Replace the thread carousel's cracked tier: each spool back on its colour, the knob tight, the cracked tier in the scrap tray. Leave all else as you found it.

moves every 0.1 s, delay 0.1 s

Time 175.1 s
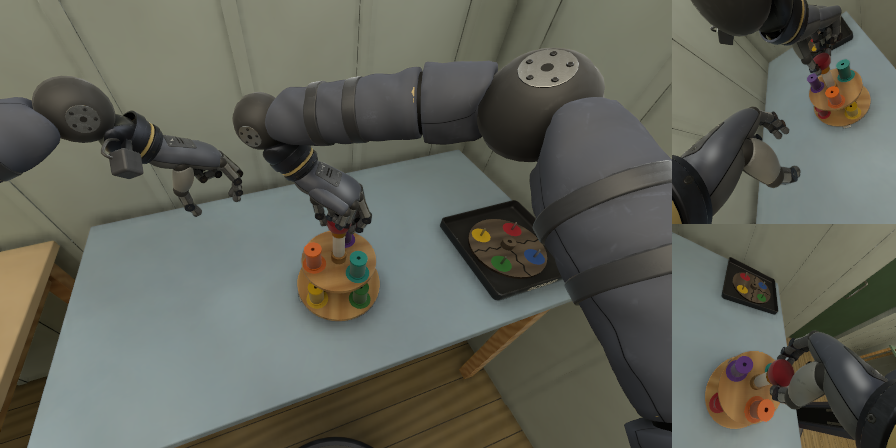C548 R499596342500600500598500482037t515520624i524572626m506572625r490542556l478542551e543528316 L444587346500600500422500438054t515488624i524419626m506419626r490460566l478461560e370546275 E500548

Rt502514497i499492498m500493498r500501500
R501499499500499500500t500503500i500498500m500498500r500501500
R501499499500496500500t500499500i500501500m500501500r500499500e503505502
R501499500500491500500t500498500i500503500m500503500r500499500e506508503
R500499500500474500500t499498500i500504500m500504500
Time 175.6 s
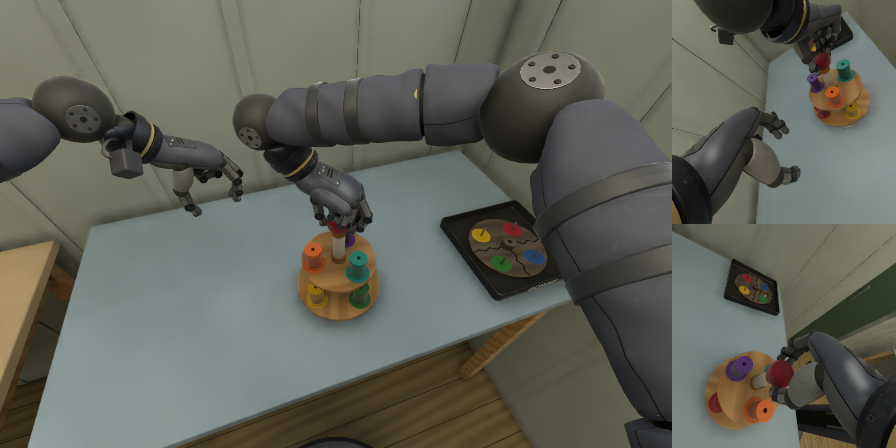C548 R499596342500600500599500489042t515517624i524574626m506573626r490542556l478542551e544530316 L444587346500600500422500438054t515488624i524419626m506419626r490460566l478461560e370546275 E500548

R500499500500456500500t499496500i500506500m500506500r500500501l500500501e515485498
R500499499500447500500t499495500i500505500m500505500r500500503l500498504
R501500499500445500500t500498500r500499503l500499503
R501500499500445500500r500499507l501498505e534485495
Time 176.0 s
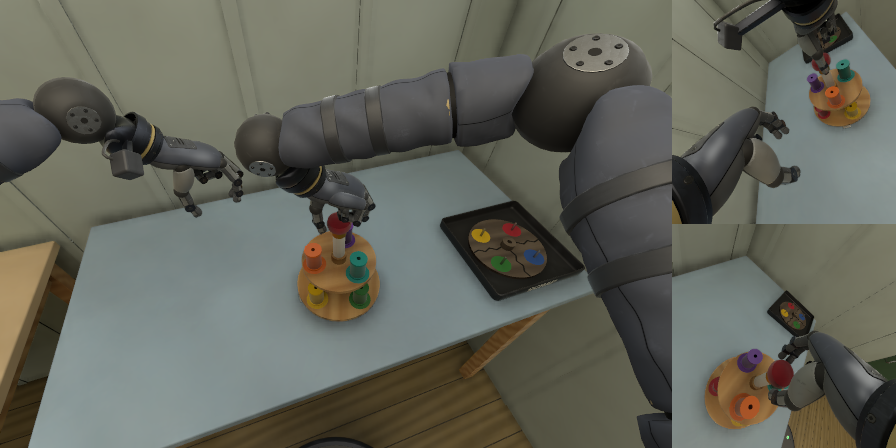C548 R499596342500600500582500557052t515513625i524580626m506579626r490541559l478540554e554525316 L444588346500600500422500438054t515488624i524419626m506419626r490460566l478461560e370546275 E500548

R501500500500446500500r500499505l501500503
R500500500500446500500r500500504l500501503e543492492
R500500500500445500500m501500500r500500502l500500502
R500500499500445500500r500500502e550500488
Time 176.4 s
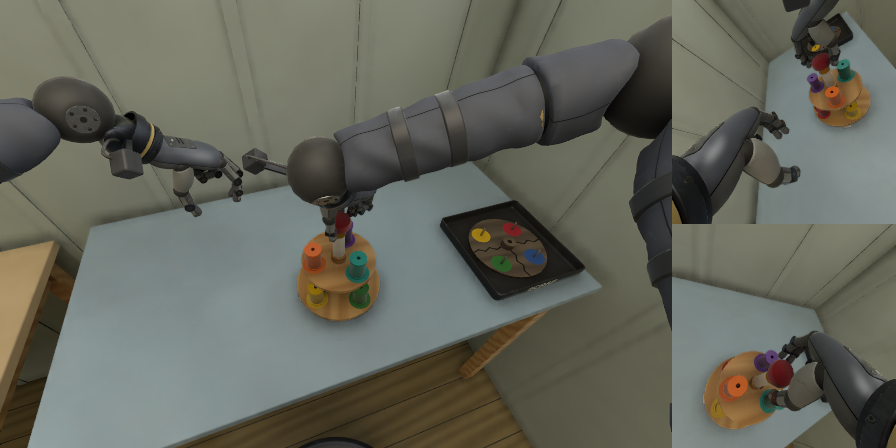C548 R499596342500600500505500600052t515513625i524580626m506580626r490540565l478540558e572521313 L444587346500600500422500438054t515488624i524419626m506419626r490460566l478461560e370546275 E500548

R501500499499446500500
R501499500499450500500r500500501l501500501
R501500501500453500500l501500501e533508488
R500500501500458501500
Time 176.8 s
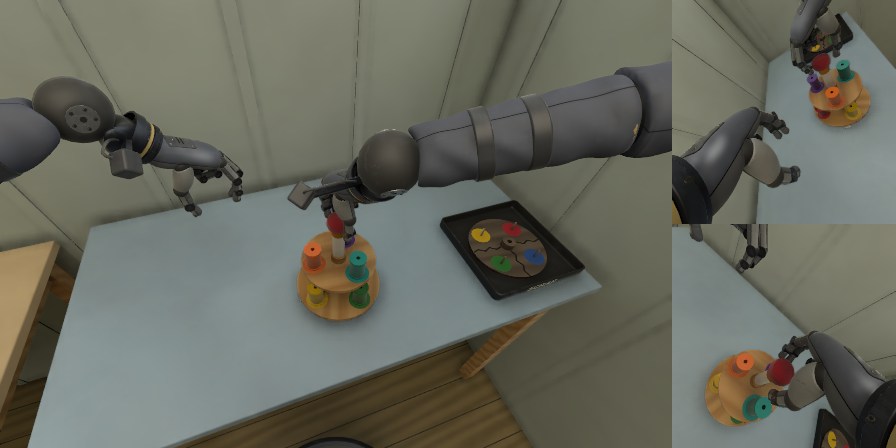C548 R499596342501600500443501582052t515513625i524580626m507580626r490540566l479540559e588523307 L444587346499600500422500438054t515488624i524419626m506419626r490460566l478461560e370546275 E500548

R500500501499463501500
R500500501499466501500
R500500502500467501500
R500500501500466500500e508537505
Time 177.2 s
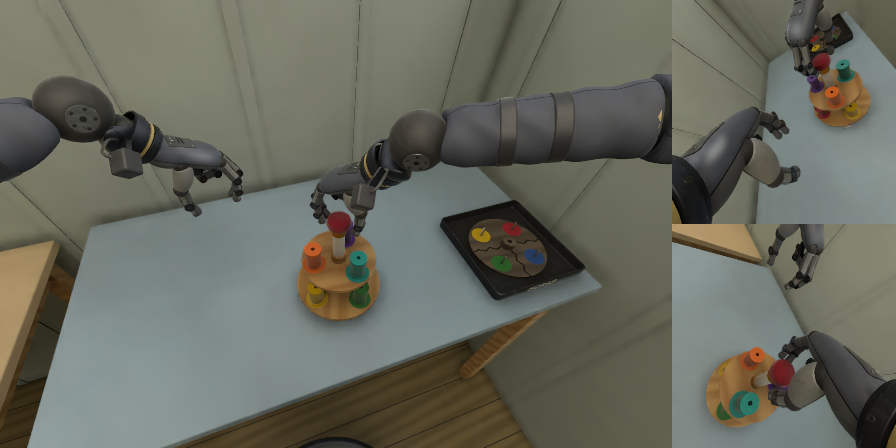C548 R499595342500600500410500543052t515514625i524580626m507580626r490540566l479540559e594528306 L444587346500600500422500438054t515488624i524419626m506419626r490460566l478461560e370546275 E500548

R500500500500465500500e503549508
R501501500500462500500e494554510
R501501501500455500500e482546512
R500501500500448500500
